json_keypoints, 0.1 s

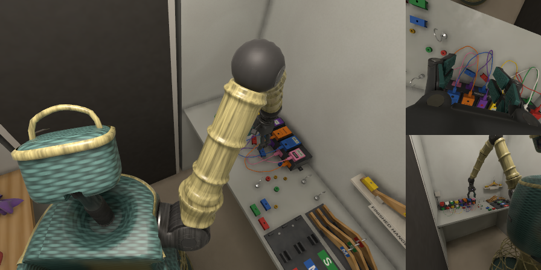R 515 -544 218, 0 0 -100, 89 45 0, 79. Base. Camera -158 -211 1180, 58 -6 -81, -2 -100 6
{"arm": {"points": [515.1, -543.8, 337.8, 470.6, -565.9, 217.8, 559.5, -521.3, 217.8]}, "base": [0.0, 0.0, 0.000]}

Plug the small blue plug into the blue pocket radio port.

{"done": true}
